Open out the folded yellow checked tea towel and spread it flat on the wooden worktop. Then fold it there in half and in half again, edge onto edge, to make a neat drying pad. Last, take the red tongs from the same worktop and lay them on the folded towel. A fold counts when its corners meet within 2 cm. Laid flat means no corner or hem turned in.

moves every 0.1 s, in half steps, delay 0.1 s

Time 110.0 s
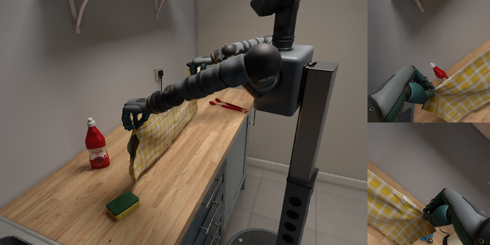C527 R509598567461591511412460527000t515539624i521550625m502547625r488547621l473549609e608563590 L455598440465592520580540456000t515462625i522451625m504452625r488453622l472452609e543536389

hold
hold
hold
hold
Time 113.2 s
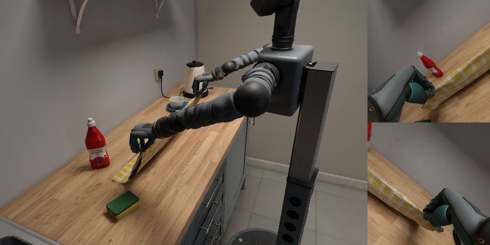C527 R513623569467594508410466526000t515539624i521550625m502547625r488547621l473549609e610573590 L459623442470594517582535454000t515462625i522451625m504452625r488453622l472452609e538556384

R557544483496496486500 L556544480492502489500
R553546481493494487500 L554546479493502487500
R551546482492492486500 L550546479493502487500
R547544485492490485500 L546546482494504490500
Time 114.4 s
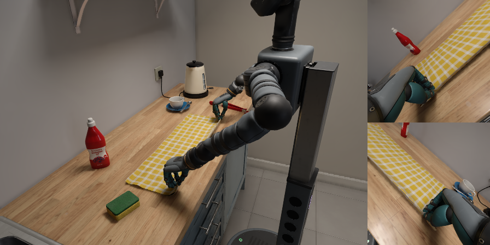C527 R543652558497599487401499511000t514539624i522550626m502547625r488547621l473549609e623577589 L489652430489599507584513447000t515461625i522450625m504451626r488453622l472452609e549563380

R512510499 L512512495
R504504502
hold
hold
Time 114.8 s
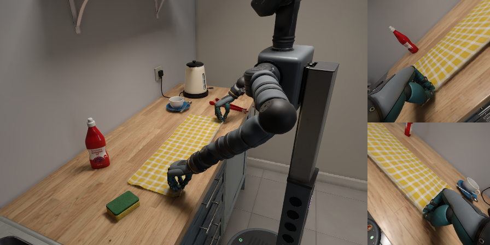C527 R545654557499599486400500508000t514539624i522550626m502547625r488547621l473549609e624577589 L491655430490599507583512446000t515461625i522450625m504452626r488453622l472452609e551565380

Rt504528487m503492496 Lt503471486r500499500l500499500
Rt503517492i499494497m502499498r500505501l498507501 L501498498t502482492i498507496m500500498r499492501l498493501
Rt501495499i500512501m500513501r499516501l497518502 Lt501504498i500488500m499488499r499479502l498483502
Rt500480500i499522501m499524501r499525501l499525501 Lt500520500i499480500m500477500r499471501l499477501
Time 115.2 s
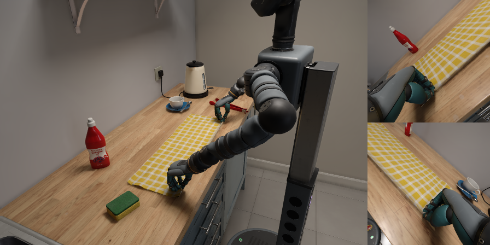C527 R545654557499599486400500508000t515539624i522551626m505549625r487550622l472553610e624577589 L491655429490599507583512446000t515460624i522449626m504450625r487449622l471447610e551565380

Rt499476501i499524499m500527500r500524499 Lt500525501i499479500r500480500l502478499
Rm500517499 Lt499519501i499482500m500484501r501492498
Rt500492500i500508499l502506498 Lt500507500i499491500m500492500r501497498l502493499
Rt500499500i500502500
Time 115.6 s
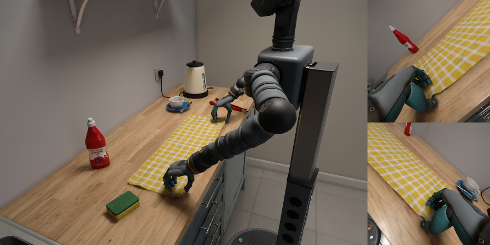C527 R545654557499599486400500509043t515517624i521576626m504575625r487576621l471575610e624576589 L491655429490599506583512446042t515482624i521425626m504427626r487426622l472423610e551565380

Rl501503499
Lr500499500
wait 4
R503498499 L503498499
R504486497 L504486497
R505472498 L504472500
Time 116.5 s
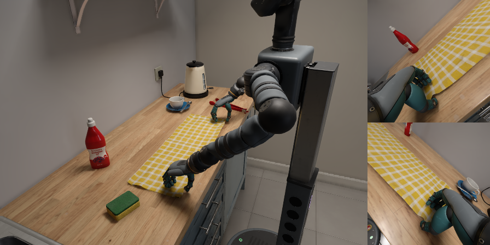C527 R545654557499599486400500509044t515518624i521577626m504576625r487577621l473579609e624576589 L491654429490599506583512446044t515483624i521423626m504424625r487424621l473422610e552564380

R505454491500498500500 L505454512500502500500
R502444483500492500500 L503440529500506500500
R492456473502480501500 L494452558500514500500
R482474463504470502500 L486470585498520499500
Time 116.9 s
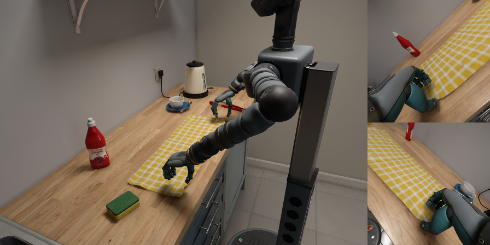C527 R545645555499599487400500506044t515518624i521577626m504576625r487577621l473579609e626573589 L491645432490599507582512444044t515483624i521423626m504424625r487424621l473422610e551556381

R474486456504466502500 L480480600498522499500
R473490453504466502500 L478484604497522501500
R476492453504468502500 L480484605497524501500
R477490454505468503500 L482484604497524501500
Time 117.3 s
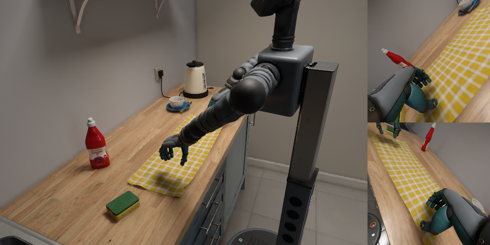C527 R540641546501599489402499482044t515518624i521577626m504576625r487577621l473579609e617571590 L487640453492599506572510432044t515483624i521423626m504424625r487424621l473422610e533555386

R476490453504466502500e435486499 L480484603500522500500
R475492450504466502500e431480497 L479484602500522500500
R475494445503470504500 L483488591497528501500
R477498442503472504500 L487492575497532501500
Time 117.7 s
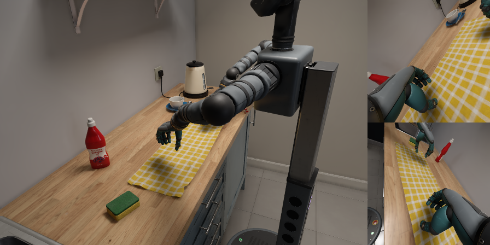C527 R534639536502600493409499458044t515518624i521577626m504576625r487577621l473579609e603568590 L482638475494600506559509420044t515483624i521423626m504424625r487424621l473422610e518567393

R478498440504474502500 L490498561498534499500
R478500440502478501500 L493502551498536499500
R479500438502480501500 L493504546497538501500
R479502438503478504500 L492504544496538500500
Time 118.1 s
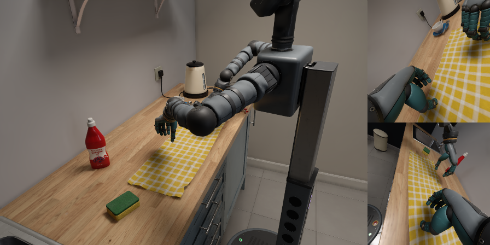C527 R528639523502600496420499441044t515518624i521577626m504576625r487577621l473579609e589568586 L479637490496600505537506407044t515483624i521423626m504424625r487424621l473422610e509578402

R477502437503478504500 L493504546496538500500
R480502437502478501500e436496463 L493504546497538501500
R480500437502478501500e440496460 L493504546497536501500
R479500438501480503500e445498459 L494504545496536500500
